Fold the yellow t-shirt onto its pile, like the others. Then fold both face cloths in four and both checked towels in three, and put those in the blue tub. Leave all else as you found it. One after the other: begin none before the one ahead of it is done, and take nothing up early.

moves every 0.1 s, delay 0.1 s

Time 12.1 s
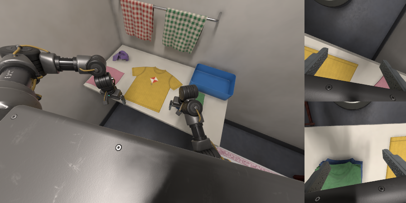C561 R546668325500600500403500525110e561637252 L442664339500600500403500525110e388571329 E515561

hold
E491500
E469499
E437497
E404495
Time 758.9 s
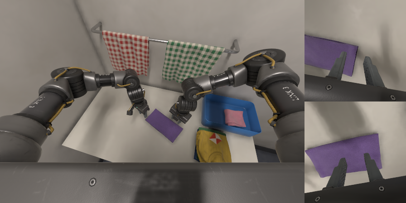C556 R539664325494600507574509434037e595563326 L488666335513599493428514568037e423579325 E500556

hold
hold
L500500499
R500499497 L500500497 B502500500
R500499493 L500500494 B506500500
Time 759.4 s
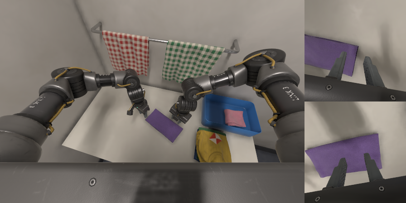C556 R539664324494600507574509434037e595563327 L488666335513599493428514568037e424580325 E500556

R499500491 L500500491 B509500500
R499501490 L499500490e498499500 B511500500
R500501490 L499500489 B512500500
R501500489 L500500489 B511500500
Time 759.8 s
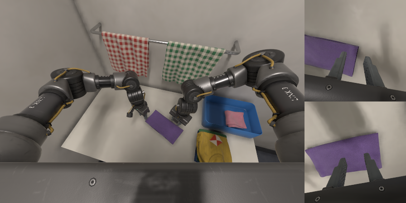C556 R539664320494600507574509434037e595564327 L488666331513599493428514568037e422580325 E500556

R501500490 L500500491 B509500500
R500500493 L500499494 B506500500
hold
hold
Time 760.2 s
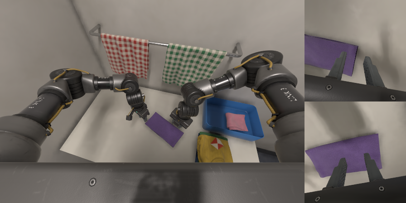C556 R539664317494600507574509434037e595564326 L488666327513599493428514568037e422580324 E500556

R496500504 L501501499
R491501510501500500500 L501502499e502498501
R486503517 L502504500499499499500e502498501
R482505521502499499500 L502505501
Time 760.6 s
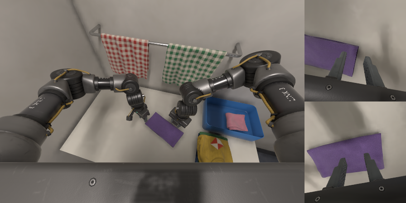C556 R537664320494600508574509434037e591565327 L488667327513599493428514568037e422580324 E500556

R478506524502499499500 L503506501499499499500
R476506525502499499500 L504507500499499499500
R477507523 L504508500499499499500
R478509521500500500500 L505508500500499499500
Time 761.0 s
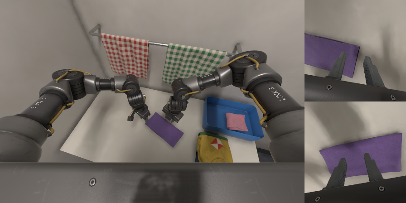C556 R527667330496599510576510435037e581567329 L490670328515599491427517567037e424582324 E500556

R479510520494499500500 L506508500502499497500
R479511519488499500500 L506509501505499496500
R479512517486499500500 L505510501507499496500
R479513515486499500500 L504510501507498496500
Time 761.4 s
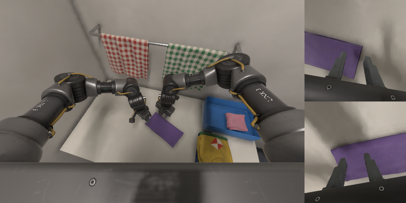C556 R518672339496600498576502435037e569570329 L492674328519598496427517566037e422586322 E500556

R482513513486499500500 L505509502507498496500
R484512512488499500500 L505509501506499497500
R488510509491499500500 L504507501505500498500
R492506506494500501500 L503505501503500498500
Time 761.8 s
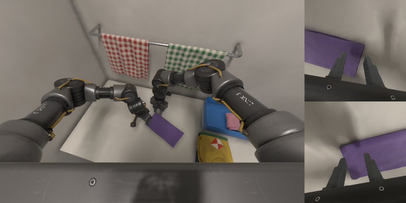C556 R510678344497597478578489438037e550576326 L494678329523597506426514566037e420590319 E500556

R496503503
hold
R500500501500500500500
hold
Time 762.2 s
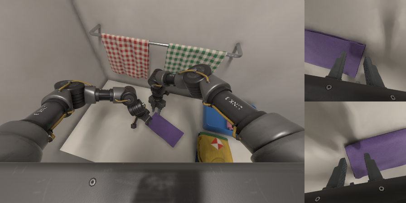C556 R509679345496596474578487438037e546577325 L495679329525597508427514567037e420591319 E500556

hold
R500508500 L500508500
R500516501 L500516500501499500500
R499519500500500499500 L499520500
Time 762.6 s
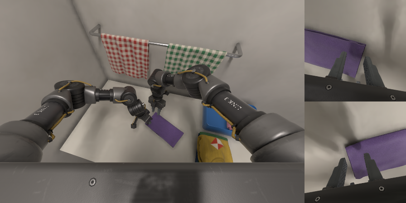C556 R509681345496596474578487438037e544580323 L495681329525597508427513567037e420593318 E500556

R500517501 L499517501
R500511500 L499510501500500499500
hold
L501500500
